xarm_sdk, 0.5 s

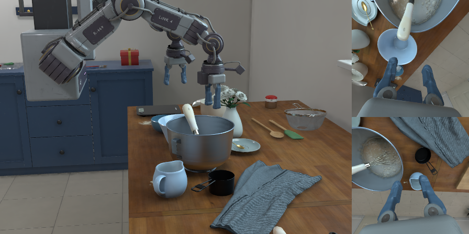R 484 -211 1018, 1 0 -100, 31 -95 1, 36. L 400 75 1032, -2 8 -100, -97 -26 0, 52. Base. Camera 236 -1497 1351, 10 96 -28, 99 -11 -1
right.set_servo_cartesian([484.2, -210.9, 1017.7, 179.7, -0.3, 18.2])
right.set_gripper_position(425)
left.set_servo_cartesian([400.2, 74.7, 1031.6, 180.0, 4.8, -75.0])
left.set_gripper_position(615)
base.move(0.0, 0.0, 0.0)

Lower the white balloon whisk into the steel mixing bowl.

finish()
